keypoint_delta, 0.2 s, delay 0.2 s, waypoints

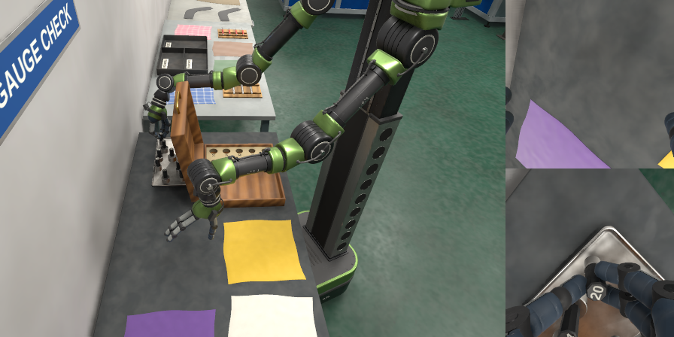R -342 957 1270, 0 100 0, 55 0 83, 6, tips 0 -10 145, 12 13 146, -12 14 147. L -123 880 671, -43 88 -21, 79 48 39, 126, tips 0 75 145, 12 -74 147, -12 -74 147. Base. Camera 1015, 5 66 75, 100 -7 0

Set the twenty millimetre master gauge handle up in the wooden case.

R506454507503500506497500496t500510495i500491497m500491496 L500500501 B500500500
